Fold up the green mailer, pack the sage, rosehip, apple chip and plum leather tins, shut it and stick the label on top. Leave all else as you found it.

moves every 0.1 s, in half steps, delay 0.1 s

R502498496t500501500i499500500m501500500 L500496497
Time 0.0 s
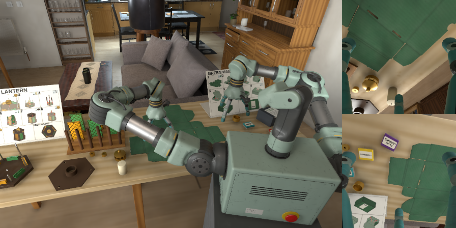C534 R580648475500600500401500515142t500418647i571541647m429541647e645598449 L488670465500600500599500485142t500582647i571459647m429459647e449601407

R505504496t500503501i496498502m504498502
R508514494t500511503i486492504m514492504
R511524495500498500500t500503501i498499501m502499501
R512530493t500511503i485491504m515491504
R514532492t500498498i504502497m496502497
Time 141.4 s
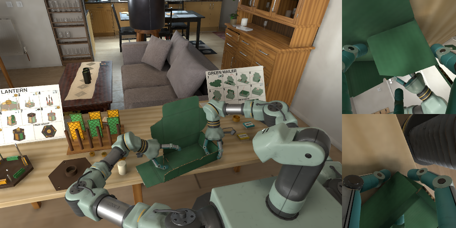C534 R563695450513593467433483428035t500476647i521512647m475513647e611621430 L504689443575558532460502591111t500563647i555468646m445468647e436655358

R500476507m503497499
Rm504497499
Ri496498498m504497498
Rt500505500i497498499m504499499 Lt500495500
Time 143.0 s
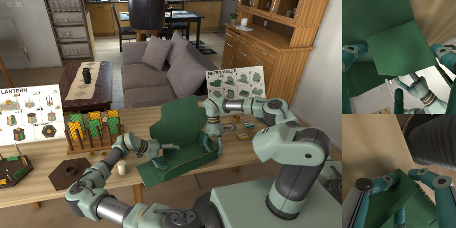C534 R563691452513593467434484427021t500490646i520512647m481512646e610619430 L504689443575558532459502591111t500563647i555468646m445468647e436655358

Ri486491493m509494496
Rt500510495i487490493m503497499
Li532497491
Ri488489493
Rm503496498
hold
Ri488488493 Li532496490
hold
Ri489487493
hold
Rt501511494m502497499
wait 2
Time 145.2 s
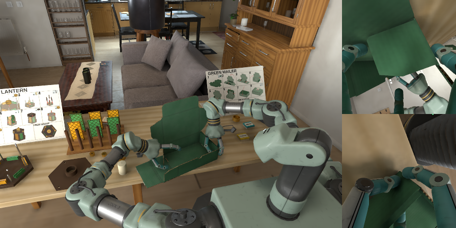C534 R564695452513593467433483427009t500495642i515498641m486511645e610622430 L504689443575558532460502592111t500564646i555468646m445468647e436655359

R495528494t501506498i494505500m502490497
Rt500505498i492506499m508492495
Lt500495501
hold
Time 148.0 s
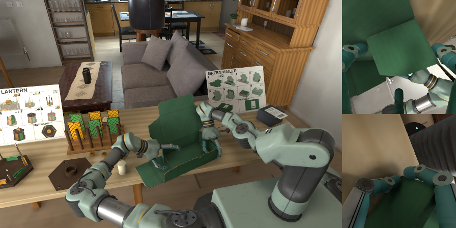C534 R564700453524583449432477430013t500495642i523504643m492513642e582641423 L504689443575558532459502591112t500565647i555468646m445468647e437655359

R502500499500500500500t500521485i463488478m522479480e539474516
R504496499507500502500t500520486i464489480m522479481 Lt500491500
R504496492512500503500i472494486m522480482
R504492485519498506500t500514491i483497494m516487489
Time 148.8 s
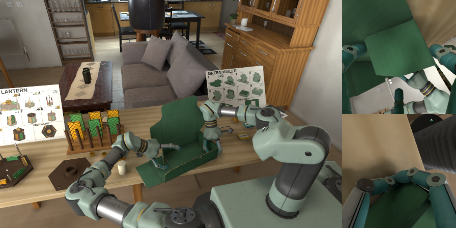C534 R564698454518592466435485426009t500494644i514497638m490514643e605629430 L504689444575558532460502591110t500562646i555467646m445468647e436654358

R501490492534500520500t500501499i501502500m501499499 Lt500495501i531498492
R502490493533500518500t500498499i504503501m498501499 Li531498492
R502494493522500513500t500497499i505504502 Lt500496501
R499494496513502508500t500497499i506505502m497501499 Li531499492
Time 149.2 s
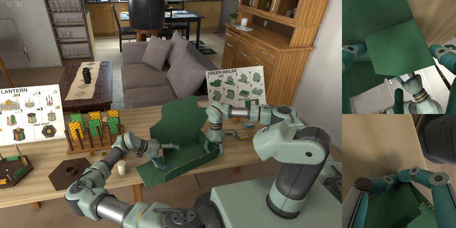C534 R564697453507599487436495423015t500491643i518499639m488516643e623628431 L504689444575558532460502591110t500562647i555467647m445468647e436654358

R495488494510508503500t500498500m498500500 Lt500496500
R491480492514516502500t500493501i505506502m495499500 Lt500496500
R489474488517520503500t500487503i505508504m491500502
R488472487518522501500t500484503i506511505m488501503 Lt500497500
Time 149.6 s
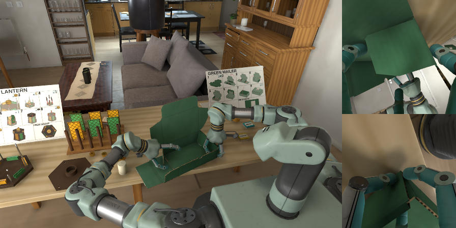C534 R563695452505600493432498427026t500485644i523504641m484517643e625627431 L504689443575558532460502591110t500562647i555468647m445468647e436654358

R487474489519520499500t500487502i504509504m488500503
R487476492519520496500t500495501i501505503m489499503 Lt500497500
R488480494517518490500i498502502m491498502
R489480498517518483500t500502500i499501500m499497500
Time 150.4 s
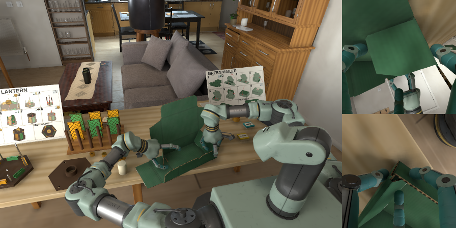C534 R559688451518598511419521446039t500473646i525513646m476514645e618620431 L504689443575558532460502591111t500563646i555468647m445468647e436654358

R492486503511512487500t500497501i501502501m497501502
Ri501502501
Rt500499500m496501501 Lt500497501i531498492
hold
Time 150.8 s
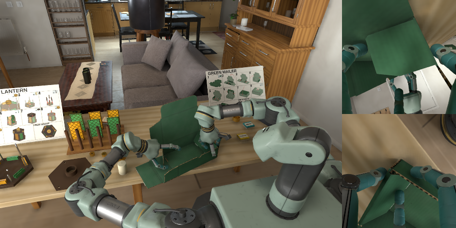C534 R558686451526595515417530453045t500469647i528514647m475515647e610617430 L504689443575557532460502591111t500563646i555468647m445468647e436655358

Ri498501499
Rt500501499i497501499
Rt500502499 Li530498491
R502496499502500499500m499499501
R499492498504500492500i496501499
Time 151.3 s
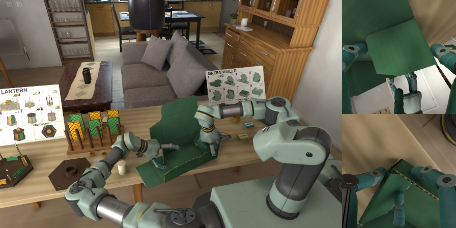C534 R558686451526595515417530453047t500468647i528515647m473516646e610617430 L504689443575558532460502591111t500563647i555468647m445468647e436654358

R496486498509500486500t500503499
R491482494511500482500i496500499m500498500 Lt500497500i530498492
R487484492510500483500
R483488490508500487500 Lt500498500
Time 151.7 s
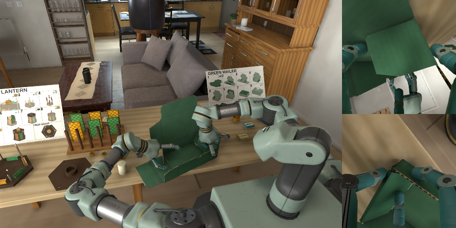C534 R557685451532593519420538454047t500469647i527516647m473516647e606614429 L504689443575558532460502591111t500563647i555468646m445468647e436655358

R482494489t500504499i496499499m501498499
R488502491500500500500m501499499
R494510495496500505500t500505499i495499499m501500500
R500516500t500501500m500501500
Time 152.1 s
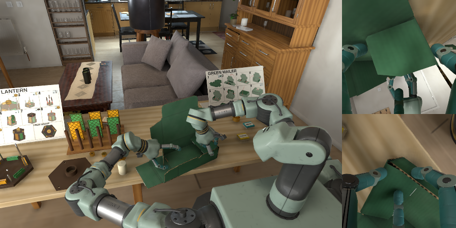C534 R555684449537590522422543455044t500471646i527515647m474514646e601613428 L504689443575558531460502592111t500564647i555468646m445468647e437654359

R503518500498500504500t500499500
R503520500t500498501i496500499m500502501 Lt500496500
R504522502498500501500t500498501m500503501
Ri496501499
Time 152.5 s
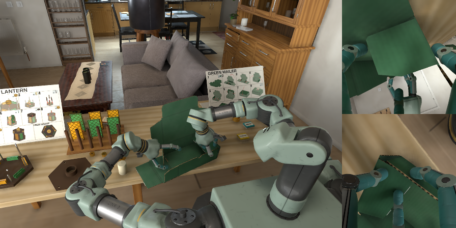C534 R554685449535591522421541454043t500471646i526514646m474513646e601614428 L504689443575558531460502592111t500565647i555469646m445468647e437654359

Ri496502499m499503500 Li530497493
R508520504
Ri496503499m499503500 Lt500495501
Rt500499501i496502500m501501500
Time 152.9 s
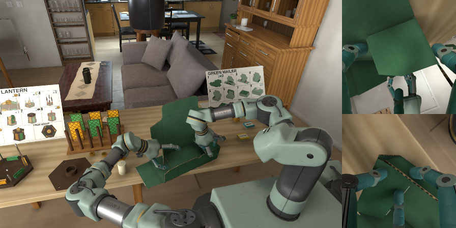C534 R554685449536591522421542455043t500470646i526513646m474515646e600614428 L504689443575558531460502592111t500565646i555469647m445468647e437655359

Rt500503500i493499499m506497499 Lt500494501
Rt500507498i489495496m511494496 Lt500494500
Rt500510497i485494495m514492495
Rt500509498i487495496m508495497
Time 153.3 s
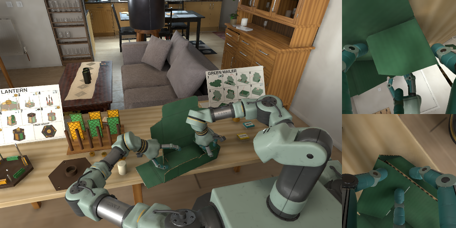C534 R554685449536591522422542455037t500470645i525513646m482511644e600614428 L504689443575558531460502592111t500564647i555469647m445468647e437655359

R505514504501500504500t500506499i489496496m503498499 Li530496492
R504500502512496509500t500500501i494499498m496502501
R503488500525494514500t500493503i501503501m488506504 Lt500494500
R503478500533490518500t500489503i506506502m485509504 Li530496491
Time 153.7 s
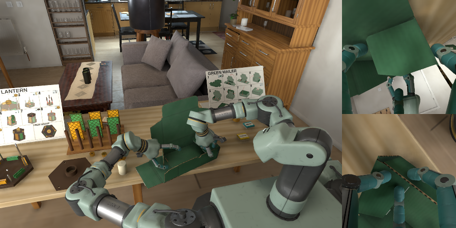C534 R554686449534591525421542455028t500477643i523511644m485509642e601614428 L504689443575558531460502592111t500564646i555468647m445468647e437654359

R503472500535486521500t500489503i507506502m488507503
R503476498533482521500t500492501i508506501m490506502 Lt500495501
R506482498529480523500i506505500 Li530498492
R506486498529478523500t500496500i506505499m495503500
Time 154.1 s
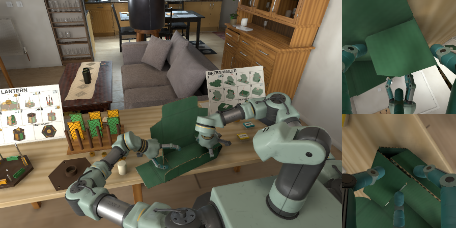C534 R554682450521587545420542457056t500464647i533518647m470517647e608612429 L504689444575558531460502592111t500563646i555468646m445468647e437654359

R510488500527478523500t500496500i505505499m496502500
R511490502522482523500t500496500m496502500
R514490505515486524500t500495500i504504500m495503500
R516492508508488524500t500496500i502502500
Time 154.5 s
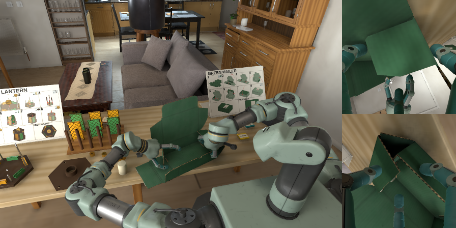C534 R555680450503580559420538453069t500459647i540524646m465520647e617612429 L504689443575558532460502592111t500563647i555468647m445468647e436654359

R518492511505490524500t500495500i503502500m495503500e573520501 Lt500496500
R522494513502492523500t500496500i501500500e573522498 Li530498492
R523496515499494523500t500495500i502500500m495503500
R523498518491496524500m497502500
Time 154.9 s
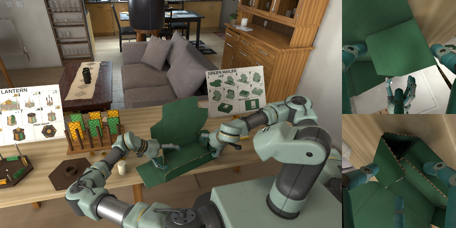C534 R557679452489578562418528449080t500454647i544527646m460523647e629615429 L504689443575558532460502592111t500563647i555468646m445468647e436654359

R525502521480500527500t500495500i502500500m496502500
R528504524473504527500i501499500
R528504524472504526500 Li530499492
R517500517481504519500i499498500
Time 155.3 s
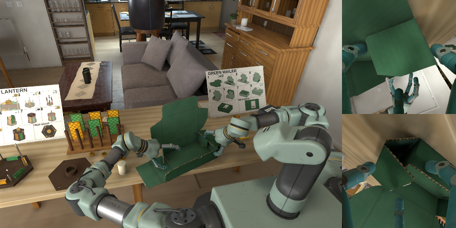C534 R561679455476582553415509448088t500449647i548528646m456525647e643621428 L504689443575558532460502592111t500563647i555468646m445468647e436654359

Ri497498500
R501498502498500504500i496497501
Ri495497501
hold
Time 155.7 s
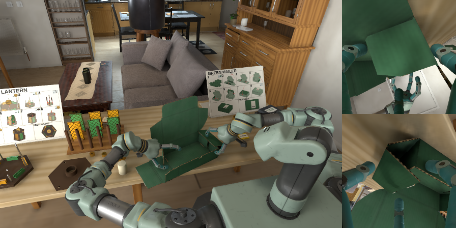C534 R563679456472583548414501448089t500448647i548527646m456525647e649625426 L504689443575558532460502592111t500564646i555468646m445468647e436654359

Ri494497500 Lt500496501
Ri494497500 Li529499492
hold
Ri494497500
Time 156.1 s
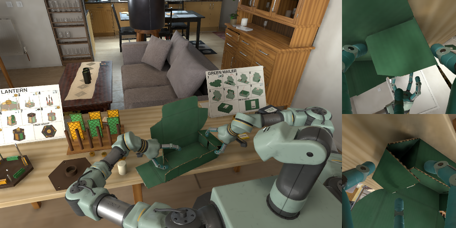C534 R563679456471583548415500448088t500448647i546526647m456525647e649625426 L504689443575558532460502592111t500564647i555468646m445468647e436654359

hold
hold
hold
R504502505490502510500t500498500i496498499m498501500
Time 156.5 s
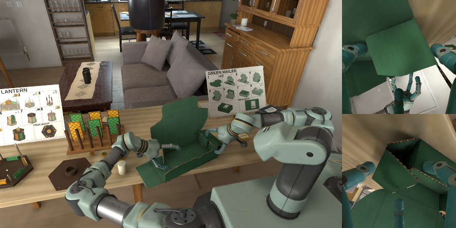C534 R563679456472583548415501448087t500448647i545526647m456525647e649625426 L504689443575558532460502592111t500564647i555468646m445468647e436654358

R507506510480504520500t500497500i498499499m497502500
R509510513471504528500 Lt500496500
R511512512470504534500t500499500m499501500
R509512508473502535500
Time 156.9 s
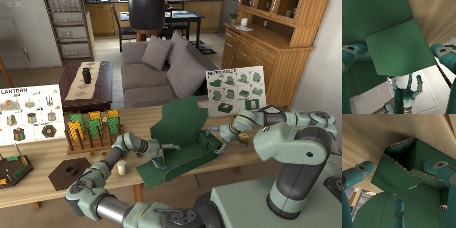C534 R563681458463585539414485450091t500446647i546526646m454527647e653629425 L504689443575558532460502591111t500564647i555468646m445468647e436654358

R508510504478500534500t500503500i497499500m502499500
R502506499485498521500t500505500i492496500m506496500
R496502495492498503500t500506500i491496500m508495500e498498501
R490498493500496490500t500506500i490495500m508495500 Lt500495500
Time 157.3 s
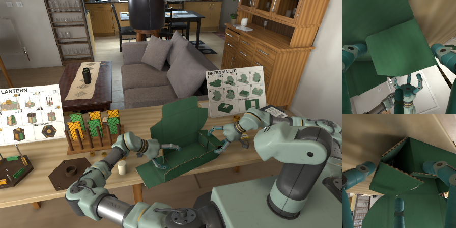C534 R564683458449582528419465454082t500450647i543524646m458524647e661638421 L504689443575558532460502592111t500564647i555468646m445468647e436654358

R488498491503496483500t500506499i490495499m507496499 Li529499493
R487498489503496483500t500507499i490496499m506497499
R487498489503498483500t500507499i491496499m506497499
R487498489503498480500t500507500i491497499m505497499
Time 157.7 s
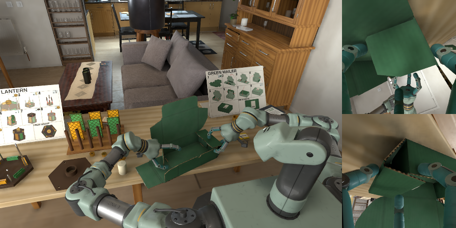C534 R562683456456585528417473451068t500456646i538520646m465520646e657634423 L504689443575558532460502592111t500564646i555468646m445468647e436654359

R487498489505498479500t500506500i491498499m505497499
R487498489503498478500t500505500i490498499m504497500
R487498489503498478500t500505500i490499499m504498500
R487498489503498478500t500505500m504498500
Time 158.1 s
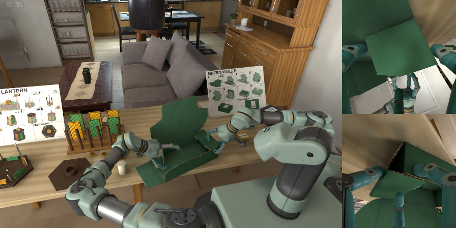C534 R561683455466590529415484450055t500463646i533515645m471517645e651629426 L504689443575558532460502592111t500564646i555468646m445468647e436654359

R487498489504498475500i492501499 Lt500495501
R486498491503498473500t500505499i491501499m504498499
R485498489502498472500t500505499i491501499
R482498489500500473500t500505499m503498499
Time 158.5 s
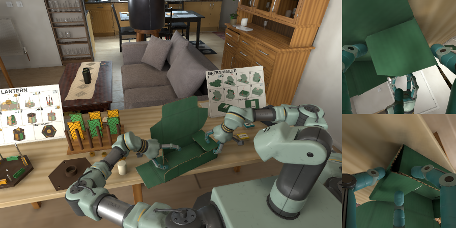C534 R559683453481594530415499448045t500468646i528513645m475514645e640622429 L504689443575558532460502591111t500563647i555468646m445468647e436654358

R482500489499502471500m502499500
R482500489497502472500t500504499i493501499m502499500
R481500491495504474500m502499500
R484500492498504477500t500505499i493501499m502499500
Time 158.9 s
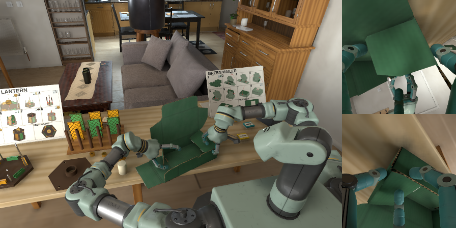C534 R557683451495596529415511448041t500469646i526512645m477513644e631618430 L504689443575558532460502591111t500563647i555468646m445468647e436655358

R484500492502504479500t500503500i495502501m500500501
R483502490504502482500t500503500i497503501m498501501 Li529500494
R481502491504502485500t500503500i498504501m497502501
Rt500504499i499504500m497502501
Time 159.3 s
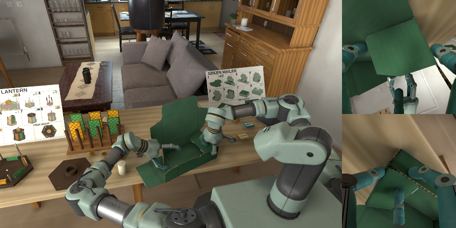C534 R556683450508595529416522450044t500464647i526512646m477513645e621614430 L504689443575558532460502591111t500563647i555468647m445468647e436654358

Ri500503501m497502501
hold
R496500498500500500500t500507498i500502500m498501500 Lt500496500
Li529500492
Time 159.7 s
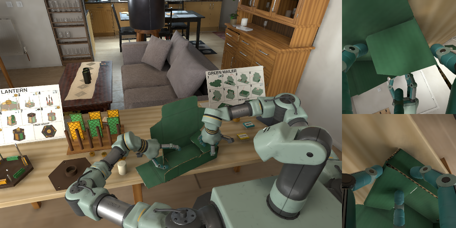C534 R555683450511595530416525451050t500461648i527514647m474515646e617613429 L504689443575558532460502592110t500563647i555468647m445468647e436654358

hold
Rt500510498i497500499m502498499
R498500497501498502500t500515496i493498498m507496498
R503500498502492506500t500518496i490495497m510494497
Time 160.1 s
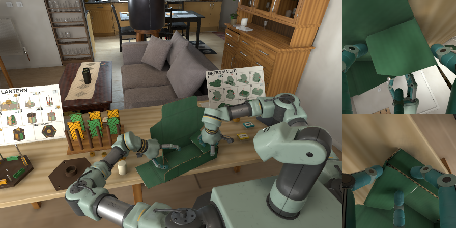C534 R555683450511595530416525451050t500462647i527514646m474515645e617613429 L504689443575558532460502592111t500564646i555468647m445468647e436654358

R507498500504488512500t500515496 Lt500496501
R504496499505490506500t500512497i494497498m502499499
R498496497503494498500t500508498i498498499m497502501 Li529499492
R491496494505500489500t500505499i500498500m494503502
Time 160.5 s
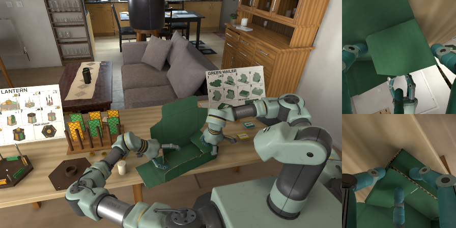C534 R556683450506594532418523448039t500467647i525514646m482510643e621613430 L504689443575558532460502592111t500564647i555468647m445468647e436654358

R488498494503502488500t500504499i500499500m494503502
R488500494t500504499i501501500
R491500494t500504499m497502501
Ri498502500
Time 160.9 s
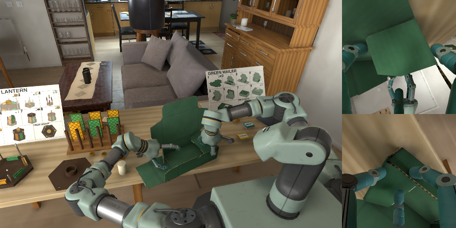C534 R554683450512593534419529449043t500468646i527513646m476514645e616611429 L504689443575558532460502591111t500564647i555468647m445468647e436655358

Rm498501501
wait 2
R500504497497496502500i499501500m499501500 Lt500496500
R500508497496494505500
R500514497495494506500t500502500
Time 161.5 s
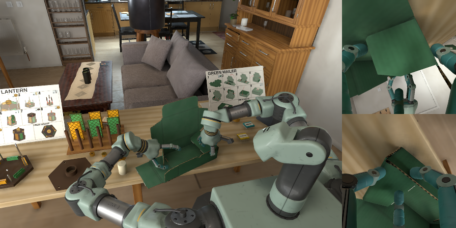C534 R554683449511594534420528448046t500466647i526514646m474515646e615611429 L504689443575558532460502592111t500564647i555468646m445468647e436654358

R502518499495496506500
R503524500 Lt500495500
R501528502494498505500
R502534503494498505500
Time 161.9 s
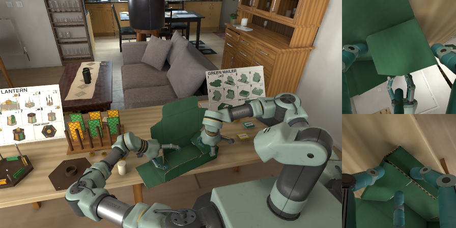C534 R554683449509594533420526446048t500464647i526514646m473515646e617612429 L504689443575558532460502592111t500564646i555469646m445468647e437655359

R502536503493498508500t500506500i498499500m501499500
R505536504493498508500t500509499i495498499m505497499
R505536504t500510499i493497498m506496498 Li529498492
Rt500511499i492497498m506497498 Li529497492
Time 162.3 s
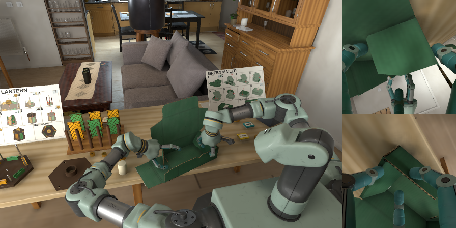C534 R553683449508594534420526445044t500465646i525513646m477513645e617613430 L504689443575558532460502592111t500564646i555469646m445468647e437655359

Rt500509499i495498498m502499499 Lt500494501
Rt500507500i497499499m499501501
Rt500506500i498500500m497502501
Ri499500500m496502501
Rt500505500i499501500
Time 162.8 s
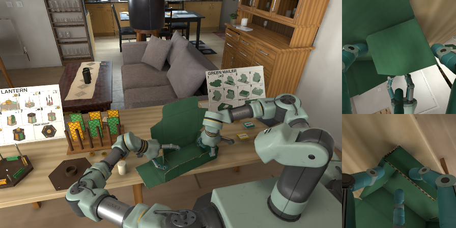C534 R553684449508594534420526445043t500465646i525513646m478513645e617613430 L504689443575558532460502592111t500564647i555469646m445468647e437655359

Ri499500500 Lt500494500i529496492
Rt500507500i496499499m501499500
R505532504491500504500t500511499i493497497m505497498
R504532505492504493500t500512499i491496497m507496498 Lt500494501
R504532505493510483500t500511499i492497498m505497499 Li529496493
R501532504495514474500i493497498m501499500
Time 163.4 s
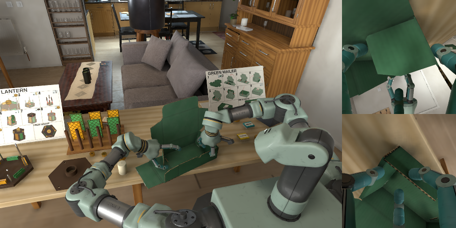C534 R554684449510594533420527446041t500465645i524513645m480512644e616613430 L504689443575558532460502592111t500564646i555469646m445468647e437655359

R502530503496518471500t500508500i495499499m498502501
R502528503498518470500t500506500i496500500m496503501 Lt500494500
R505524504498520470500i497502500m495503501
R505520504499520468500t500505499i497502500m496502501
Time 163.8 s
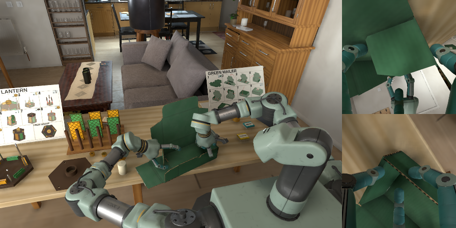C534 R553685449530590531423542452042t500465646i526511645m480512645e602611427 L504689443575558532460502592110t500563647i555468647m445468647e437655359

R507518502499520468500t500505500i497502500m497502501
R505514504500518470500t500504500i498503500m497502501 Lt500495500
R505508504502516472500t500501500i502505501m494503501 Lt500496500
R505504506503514473500t500498500i504506501m493504501
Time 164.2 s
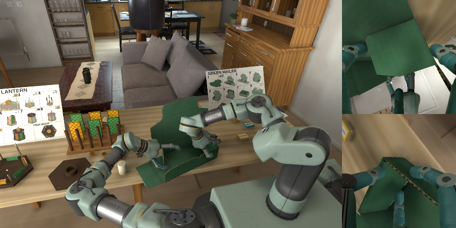C534 R554687450550582527428557460046t500465647i527513646m476514646e588611423 L504689443575558532460502592110t500563647i555468647m445468647e437655359

R503498508502510476500i504505501m494503501
R504496509501508484500t500496500i505505500m493504501
R507494510498504491500i504504500 Lt500496501i530498492
R512498513492498506500t500496500i504504499m493504500
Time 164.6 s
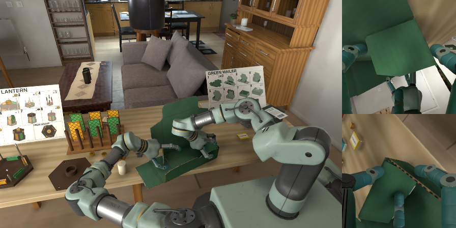C534 R554687451564573524435568466060t500462647i535519647m468519647e578613419 L504689443575558532460502592110t500563646i555468647m445468647e437654359

R517502513487492519500t500499500i501502499m496502500
R519504513484490529500i499500499m497501500 Lt500496500
R517506510482492530500t500503500i501501500m502498500 Lt500497500
R514506505481492529500t500508498i491494498m509494498
